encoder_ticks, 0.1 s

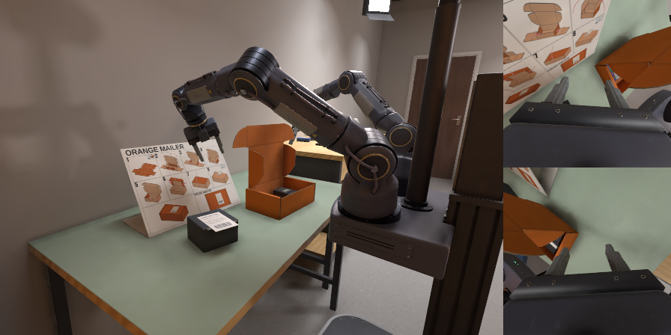R joints 2 46 -29 54 29 86 -62, 591 -301 241, 2 47 -88, 58 -72 -37, 67. L joints 29 45 37 62 -17 77 -33, 588 249 240, 3 -47 -88, -57 -73 37, 67. Torso joints 509. Base. Camera -134 883 415, 63 -75 -23, -76 -65 2
2073,2572,1714,2668,2377,3028,1341,67,2377,2565,2467,2756,1851,2929,1677,67,509,0,0,2048

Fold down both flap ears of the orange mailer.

2014,2565,1674,2665,2343,3020,1456,69,2312,2545,2424,2743,1822,2944,1791,70,509,0,0,2048
